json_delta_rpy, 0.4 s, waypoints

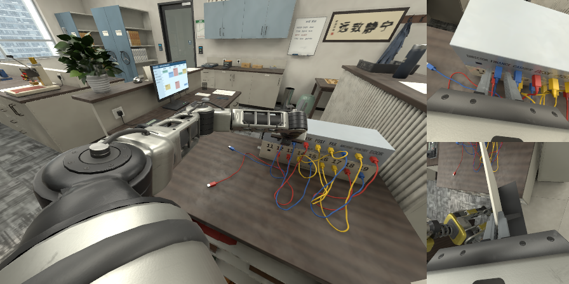R 453 -324 328, 4 58 -82, 77 -54 -35, 4. L 641 321 152, 61 36 -71, 50 -86 -1, 28. Base. Head 55 35. Camera 91 72 501, 47 67 -57, 82 -57 0

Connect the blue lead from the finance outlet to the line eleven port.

{"right": {"position": {"x": -0.8, "y": 0.0, "z": 1.8}, "rotation": {"roll": 0.3, "pitch": 0.3, "yaw": 0.0}, "grip": 0.00}, "left": {"position": {"x": -21.4, "y": -50.7, "z": 34.5}, "rotation": {"roll": -0.1, "pitch": -0.1, "yaw": 0.0}, "grip": 0.23}}
